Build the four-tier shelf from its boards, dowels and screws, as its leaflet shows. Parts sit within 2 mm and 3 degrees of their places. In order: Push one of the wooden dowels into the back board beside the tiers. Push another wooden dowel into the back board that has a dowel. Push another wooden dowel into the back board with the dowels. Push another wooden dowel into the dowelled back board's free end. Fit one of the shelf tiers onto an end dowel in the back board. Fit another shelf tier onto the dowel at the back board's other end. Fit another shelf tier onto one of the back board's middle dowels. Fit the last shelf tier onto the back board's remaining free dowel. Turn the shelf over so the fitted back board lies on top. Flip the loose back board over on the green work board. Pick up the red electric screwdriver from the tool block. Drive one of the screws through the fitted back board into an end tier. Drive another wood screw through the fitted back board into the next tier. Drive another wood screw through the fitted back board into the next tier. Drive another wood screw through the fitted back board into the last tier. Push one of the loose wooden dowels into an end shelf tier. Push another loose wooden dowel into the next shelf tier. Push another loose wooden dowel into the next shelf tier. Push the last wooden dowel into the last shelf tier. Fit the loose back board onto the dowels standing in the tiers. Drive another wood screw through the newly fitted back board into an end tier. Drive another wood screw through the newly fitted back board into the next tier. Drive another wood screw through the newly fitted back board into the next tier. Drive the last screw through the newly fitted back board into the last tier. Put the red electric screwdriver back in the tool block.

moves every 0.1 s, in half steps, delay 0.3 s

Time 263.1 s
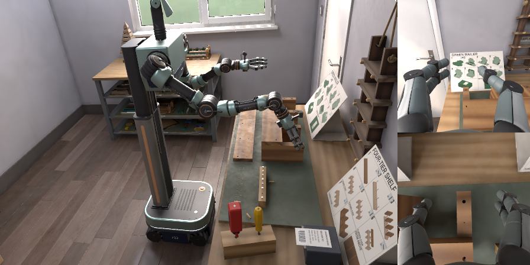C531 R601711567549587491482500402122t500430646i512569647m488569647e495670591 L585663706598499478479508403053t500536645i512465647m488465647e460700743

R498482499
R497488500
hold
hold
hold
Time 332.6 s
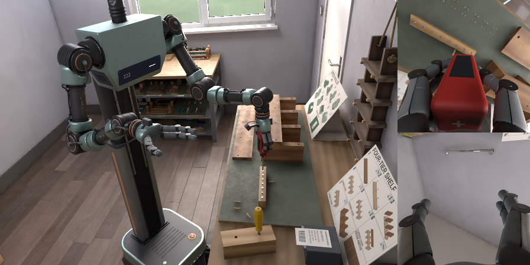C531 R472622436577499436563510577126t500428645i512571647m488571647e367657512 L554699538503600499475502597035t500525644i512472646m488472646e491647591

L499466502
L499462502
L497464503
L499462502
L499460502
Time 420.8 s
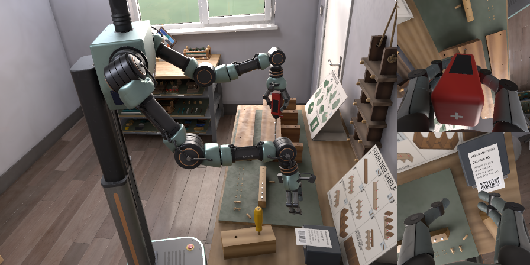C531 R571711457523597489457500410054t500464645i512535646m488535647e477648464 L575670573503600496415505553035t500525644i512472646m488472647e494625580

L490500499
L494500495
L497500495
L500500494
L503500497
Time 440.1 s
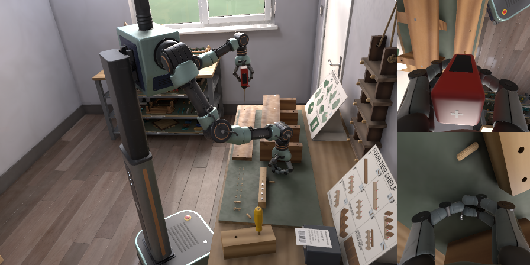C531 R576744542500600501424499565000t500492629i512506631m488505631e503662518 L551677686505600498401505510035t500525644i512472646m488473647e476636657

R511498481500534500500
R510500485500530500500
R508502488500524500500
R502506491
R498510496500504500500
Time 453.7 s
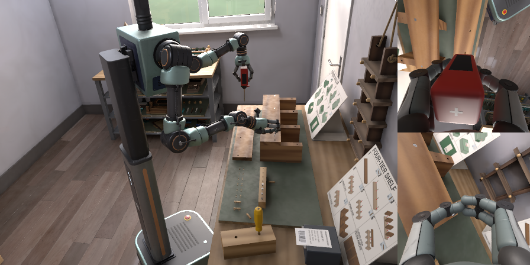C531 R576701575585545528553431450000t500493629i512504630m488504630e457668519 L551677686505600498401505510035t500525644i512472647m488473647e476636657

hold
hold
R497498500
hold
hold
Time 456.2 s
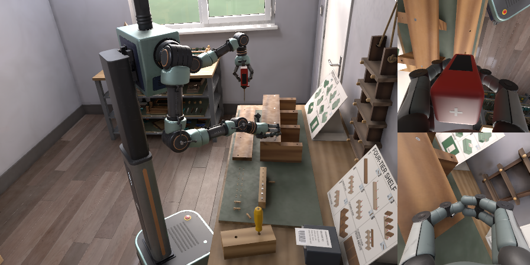C531 R578708575584545529554431451000t500493629i512504630m488504630e460669519 L551677686505600498401505510035t500525644i512472647m488473647e476636657

R496502499
R494500498497500503500
R490498496496500507500
R489498498498500509500
R489500498498500509500
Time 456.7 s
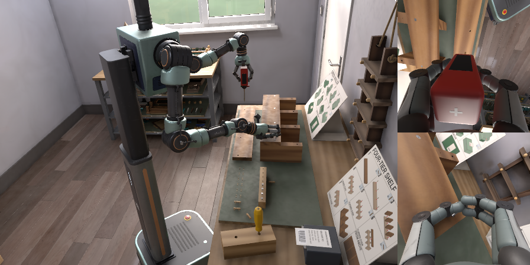C531 R577709575584546528554431451000t500493629i512504630m488504630e460669519 L551677686505600498401505510035t500525644i512472647m488473647e476636657

R490502496498500509500
R488502495496500507500
R491502495496500510500
R494504498495500515500
R498504499493500520500t500503498i500498499
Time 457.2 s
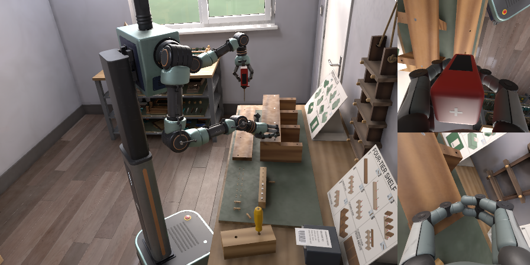C531 R575709575580553527559434453000t500493629i512504630m488504630e459669519 L551677686505600498401505510035t500525644i512472647m488473647e476636657

R500504500492500525500
R497502500493500518500
Rt500504498i500498499m500495498
hold
Rt500505497i500497498m500494497 Li500530488
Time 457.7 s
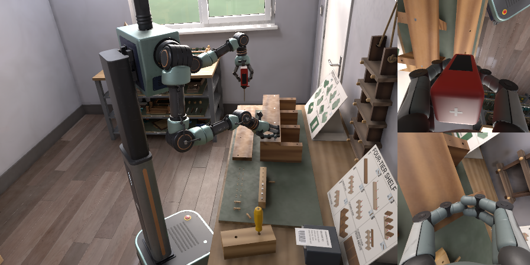C531 R575711575571566524569442456000t500493629i512503629m488505631e465669520 L551677686505600498401505510035t500525644i512472647m488473647e476636657

hold
R497498497
hold
hold
Rt500503498i500498499m500495497
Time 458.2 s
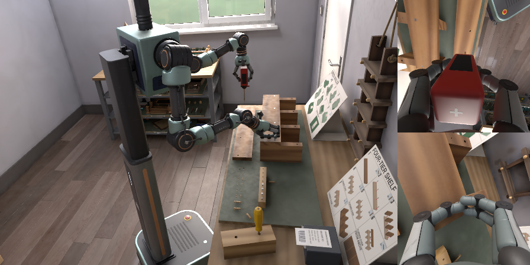C531 R575711574570567524569442457000t500494629i512502629m488505631e465669520 L551677686505600498401505510035t500525644i512473647m488473647e476636657

Rt500501499i500499500m500498499
Rt500499500i500501500m500501500
Rt500498500i500502500m500502500
Rt500496500i500504500m500504500
Rt500496500i500505500m500505500
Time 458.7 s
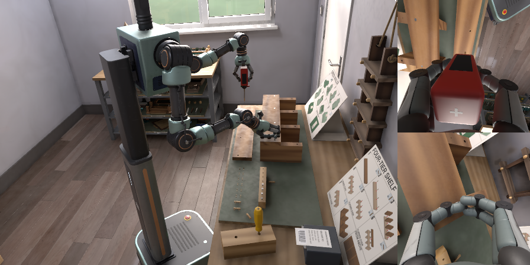C531 R575711574570567524569443457000t500493629i512503629m488505631e465669520 L551677686505600498401505510035t500525644i512473647m488473647e476636657

Rt500487501i500513501m500514500
Ri500512501m500512500
Rm500508500
Rt500493502i500505501m500502500
Rt500494501
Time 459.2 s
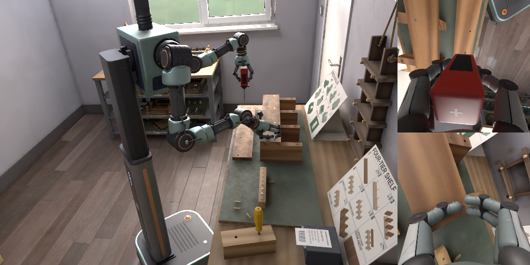C531 R575710574571567524569442457015t500484629i512514630m488517631e465669520 L551677686505600498401505510035t500525644i512473647m488473647e476636657

Rt500494501
Rt500494502
Rt500493502
hold
Rt500493503
hold
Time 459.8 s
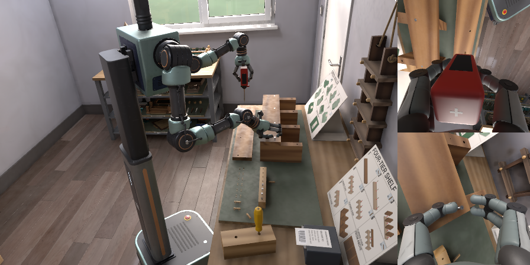C531 R575710574570567524569443457021t500481628i512519631m488519631e465669520 L551677686505600498401505510035t500525644i512473647m488473647e476636657

hold
R478494494t500494503
R461480490
R449462485
R449450485t500502500
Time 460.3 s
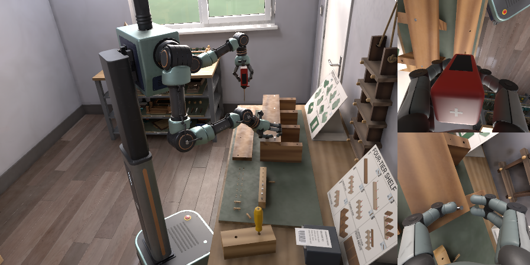C531 R574710574570567524570443457024t500478630i512519631m488519631e464669519 L551677686505600498401505510035t500525644i512473647m488473647e476636657

R456454486501500498500t500505499
R468466488
R485482493t500503499
hold
Rt500501499
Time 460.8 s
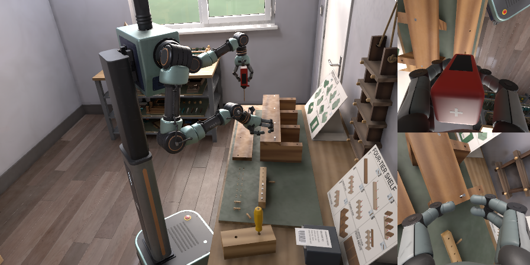C531 R563700571570567524569443456024t500478631i512519631m488519631e454667515 L551677686505600498401505510035t500525644i512473647m488473647e476636657

R497498500
L496492499
L496472499
L496452499
L498446499
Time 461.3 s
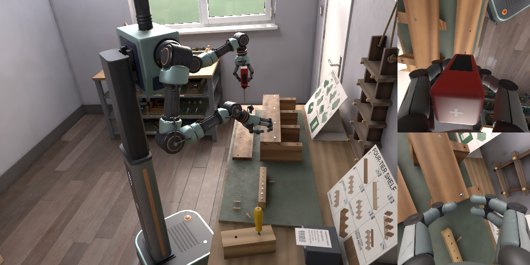C531 R563699571570567524569443456022t500480629i512519631m488519631e454667514 L551677686505600498401505510035t500525644i512473647m488473647e476636657

L497456497
L496472499
L496486499
L497494500
hold
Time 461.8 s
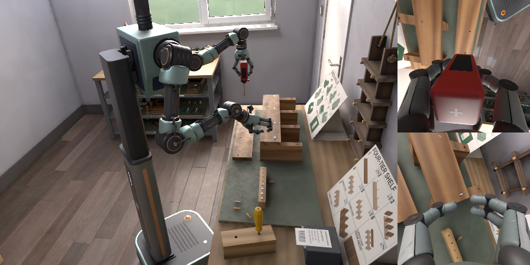C531 R563699570570567524569443456022t500480629i512519631m488519631e454667514 L551667686505600498401505510035t500525644i512473647m488473647e478633658

hold
hold
hold
L497496500
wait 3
B498498496
B493491485
B484480469
B475470454
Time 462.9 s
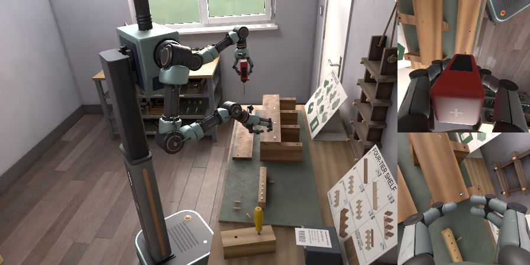C531 R563699570571567524569443456022t500480629i512519631m488519631e453667514 L551667686505600498401505511035t500525644i512473647m488473647e478633658

B468461440
B463456431
B461454428
B460455426
B464459433
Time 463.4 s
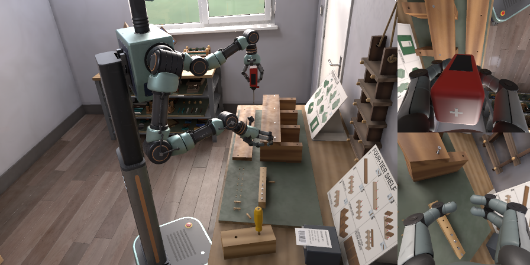C531 R555699527574567512561443445022t500480629i512519631m488519631e438666490 L564667643504600497404505527035t500525644i512473647m488473647e486633628

L495498512 B469465441
B475471452
B483480466
B492490483
hold
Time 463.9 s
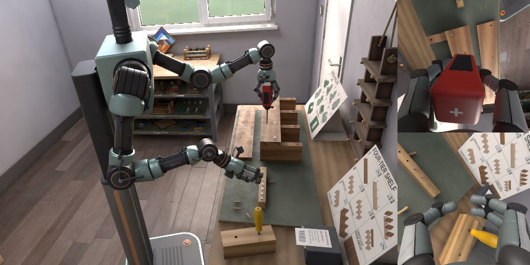C531 R532699473574567495547443432022t500480629i512519631m488519631e411667465 L567667584504600496413505549035t500525644i512473647m488473647e490633587

Li500530487m500527491
hold
hold
hold
hold
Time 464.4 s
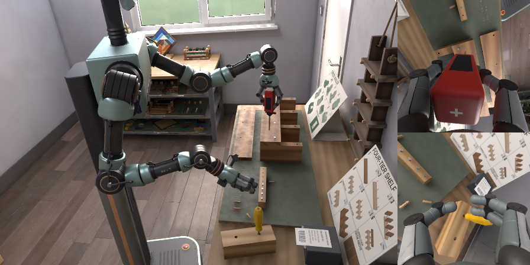C531 R530699468574567492545443431022t500480629i512519631m488519631e407667462 L568668578503600496414505551035t500525644i512473647m488473647e490633582

hold
hold
hold
hold
L511504494
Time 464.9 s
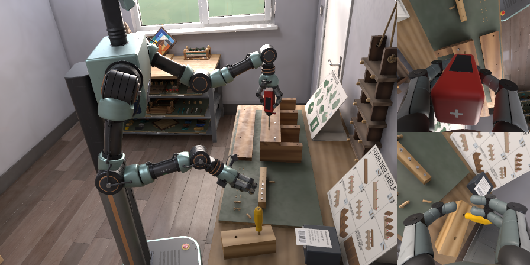C531 R529699466574567492544443431022t500480629i512519631m488519631e407667461 L567667577504600496414505551035t500525644i512473647m488473647e489633582

L525512487501500498500
L529514485504500498500
L525510490
L514504493
hold
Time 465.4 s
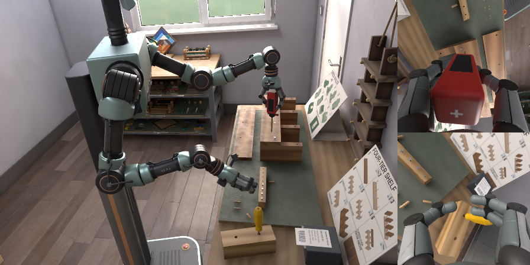C531 R529699467574567492544443431022t500480629i512519631m488519631e407667462 L572670575504600497414505551035t500525644i512473647m488473647e492629581

hold
hold
hold
hold
hold
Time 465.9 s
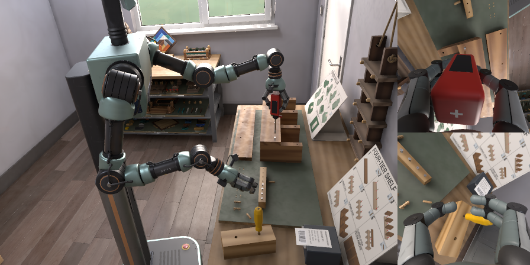C531 R529699467574567492544443431022t500480629i512519631m488519631e407667462 L574671574504600498414505551035t500525644i512473647m488473647e493626581

L498494499
hold
hold
hold
hold
hold
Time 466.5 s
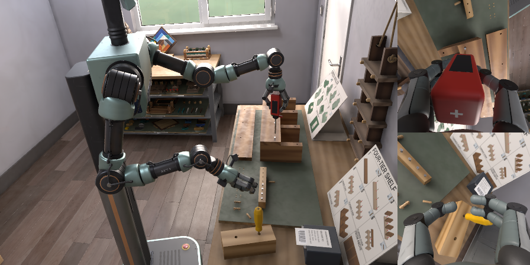C531 R529699467574567492545443431022t500480629i512519631m488519631e407667462 L574671574504600498414505551035t500525644i512473647m488473647e493626581

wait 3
L494502498497500500500
L494508495
L494510498499500502500
L496506499
L497506500
L497506500
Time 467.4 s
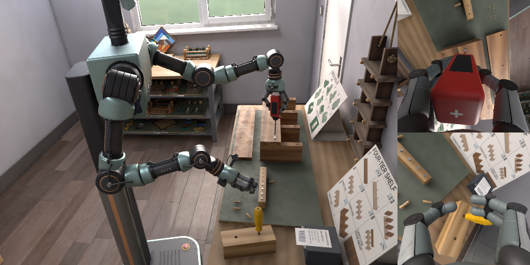C531 R529699467574567492545443431022t500480629i512519631m488519631e407667462 L574673573503600496414505551035t500525644i512473647m488473647e493626581

L497506500
L496504502
L496504502
L496502502
hold
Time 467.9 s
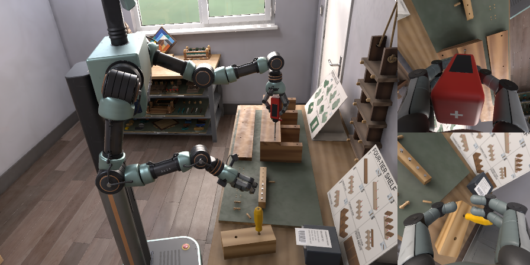C531 R529699467574567492545443431022t500480629i512519631m488519631e407667462 L574675573503600496414505551035t500525644i512473646m488473647e493627581

hold
L497500500
hold
hold
L497502500
L497506500
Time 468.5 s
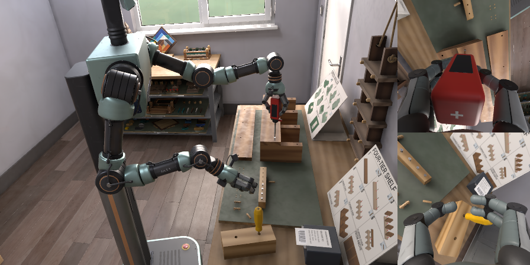C531 R529699467574567492545443431022t500480629i512519631m488519631e407667462 L574675573503600496414505551035t500525644i512473646m488472647e493627581

L497512500
L496518502
L494522500
L494526500
L496528502
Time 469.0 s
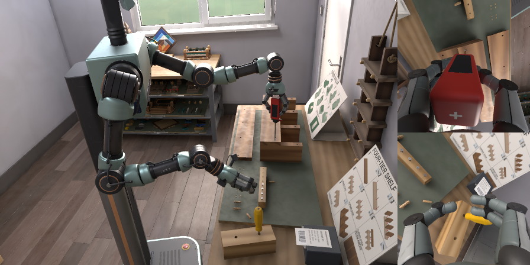C531 R529699467574567492544443431022t500480629i512519631m488519631e407667462 L574675573504600496414505551035t500524644i512472646m488472647e493626581

L496530502t500468485i500530490m500529489
L496530502
L494530500
L496532502
hold
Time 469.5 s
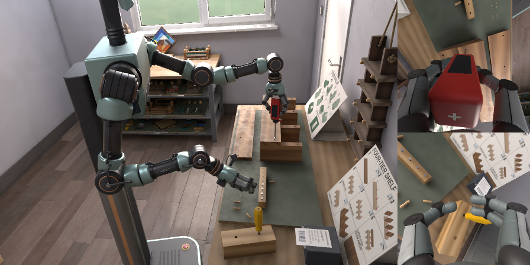C531 R529699467574567492544443431022t500480629i512519631m488519631e407667462 L574676573505600497414506551035t500524644i512472646m488472647e493626581

L493532502
hold
L494532500
L496532502
hold
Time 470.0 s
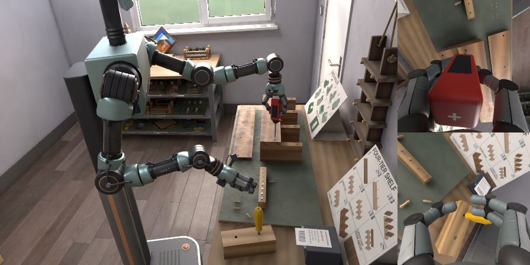C531 R529699467574567492544443431022t500480629i512519631m488519631e407667462 L574676573505600497414506551035t500524644i512472646m488472646e493626581

L496532502
L494532500
L494532500
hold
L495532503
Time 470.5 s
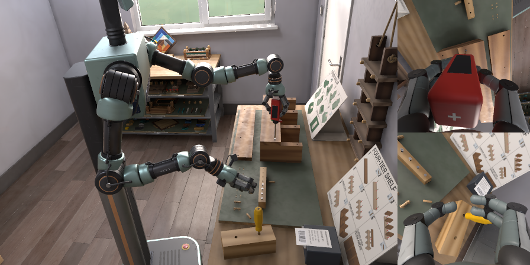C531 R529699467574566492544443431022t500480629i512519631m488519631e407667462 L574677573504600497414505550035t500524643i512472646m488472646e493626581

L495532503
L496532502
L494532500
L494532500
L494532500
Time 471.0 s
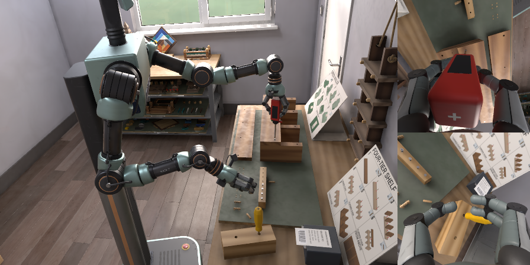C531 R529699467574566492544443431022t500480629i512519631m488519631e407667462 L574677573504600497414506550035t500524643i512472646m488472646e493626581

L496532502
L496534502
hold
hold
hold
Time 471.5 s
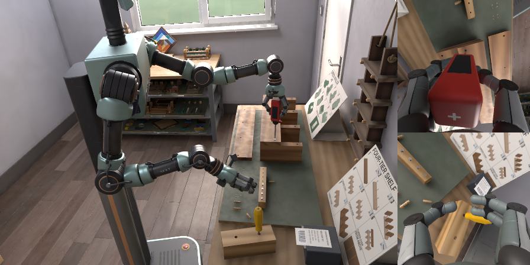C531 R529699467574566492544442431022t500480629i512519631m488519631e407667462 L574678573504600497414505550035t500524643i512472646m488473646e493626581

L493534502
hold
hold
hold
L496534502
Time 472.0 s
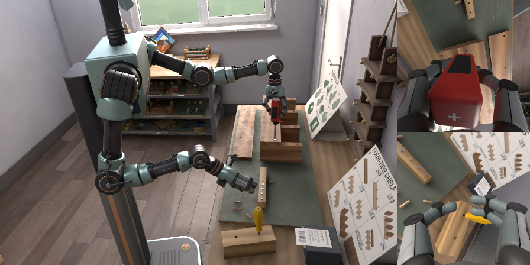C531 R529699467574566492544443431022t500480629i512519631m488519631e407667462 L574678573504600497414506550035t500524643i512472646m488473646e493626581

hold
hold
hold
L496534502
hold
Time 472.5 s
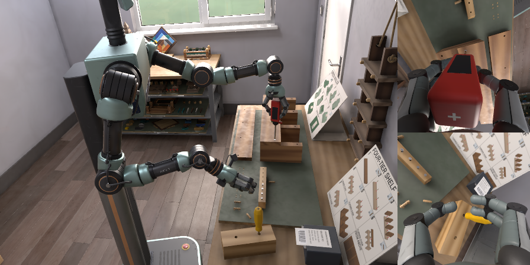C531 R529699467574566492544442431022t500480629i512519631m488519631e407667462 L574679573504600497414506550035t500524643i512472646m488473646e493626581

hold
L493534502
hold
hold
hold
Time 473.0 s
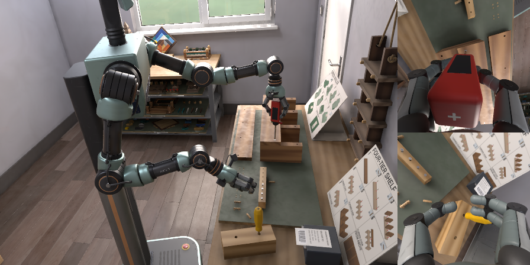C531 R529699467574566492544443431022t500480629i512519631m488519631e407667462 L574679573504600497413506550035t500524643i512472646m488473646e493626581

L494534500
hold
hold
L496534502
hold
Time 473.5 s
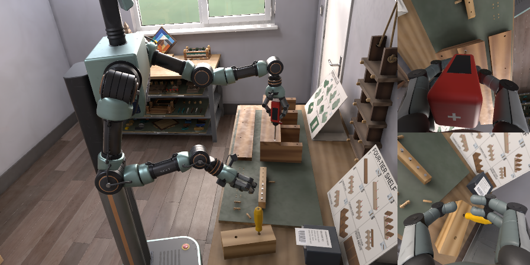C531 R529699467574566492544442431022t500480629i512519631m488519631e407667462 L574679573505600497413506550035t500524643i512472646m488473646e493626581

hold
L493534502
hold
hold
hold
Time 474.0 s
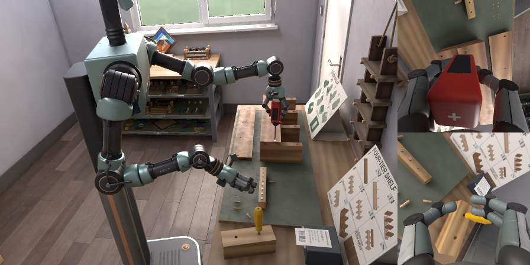C531 R529699467574566492544442431022t500480629i512519631m488519631e407667462 L574680573504600497413506549035t500524643i512472646m488473646e493626581

hold
L496536502
hold
hold
hold
R503502503502502501500i500499500m500499500 L495534503
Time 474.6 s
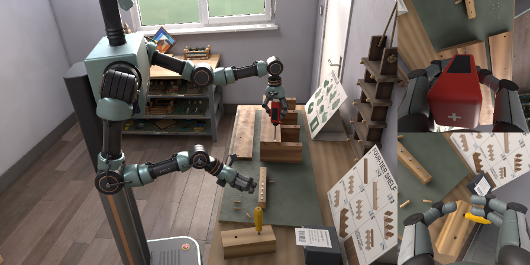C531 R529699467574566492544442431022t500480629i512519631m488519631e407667462 L574680573505600497413506549035t500524643i512472646m488473646e493626582

R505510504506510505500t500501500 L495530503
R505520507511518512500t500503499i500497499m500497499 L496526502
R506528511517530517500t500501500i500499500m500499500 L496520502
R505536512523540522500t500502499i500497499m500497499 L496514502
R504540514524544524500t500502500i500499500m500498500 L496506502
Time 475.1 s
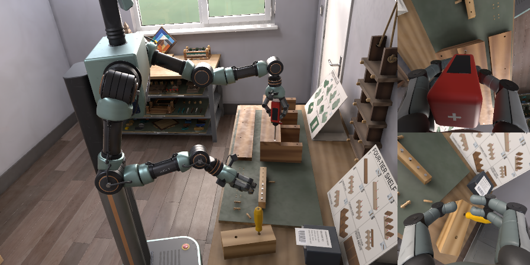C531 R529700467573568491542445428021t500481629i512518631m488518631e409668464 L574680573504600497413506549035t500524643i512472646m488473646e493626582

R501544514526548525500t500501499i500498499 L494498500
R501542514525548527500t500501501i500500501 L494492500
R500540513525548527500t500501500i500498500m500499500 L494484500
R498542514525550527500t500500501i500500501m500500501 L496480499
R498542514525550527500 L496478499
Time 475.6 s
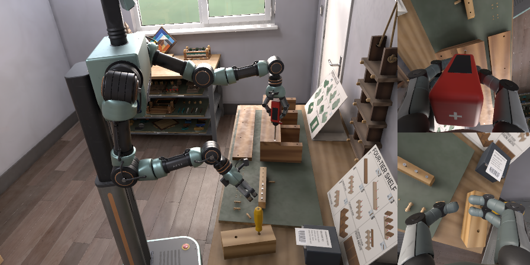C531 R530711470552584484520470407015t500483629i512516630m488515630e421670475 L574679573503600496413505550035t500525644i512472646m488473646e493627581

R498542514525550527500i500501500 L496484499
R500542513523548525500 L497488500
R500542516522550527500m500500499 L497492500
R500542516522550527500
R500540513520542523500
